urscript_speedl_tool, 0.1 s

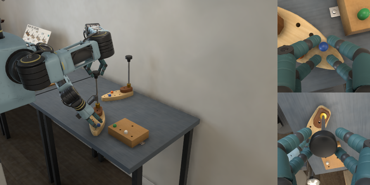R -217 503 1268, 1 100 0, 84 -1 54, 35, tips 19 -26 131, 19 26 130, -19 25 131, -19 -26 131. L -202 711 1118, 46 84 30, 56 -1 -83, 8, tips 19 12 131, 19 -12 131, -19 -12 131, -19 13 131. Base. Camera 764, 1 44 90, 100 -1 0

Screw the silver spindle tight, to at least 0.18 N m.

speedl(in_tool([0.002, 0.005, 0.001, 0.03, 0.01, -2.05]), a=5) # right
rq_move(177) # right
set_thumb([0.000, 0.020, 0.000]) # right
set_index([0.000, -0.015, 0.000]) # right
set_middle([0.000, -0.012, 0.001]) # right
set_ring([0.000, 0.022, 0.000]) # right
speedl(in_tool([0.000, 0.000, 0.000, 0.00, 0.00, 0.00]), a=5) # left
rq_move(236) # left
set_thumb([0.000, 0.000, 0.000]) # left
set_index([0.000, 0.000, 0.000]) # left
set_middle([0.000, 0.000, 0.000]) # left
set_ring([0.000, 0.000, 0.000]) # left
set_base([0.000, 0.000, 0.00])
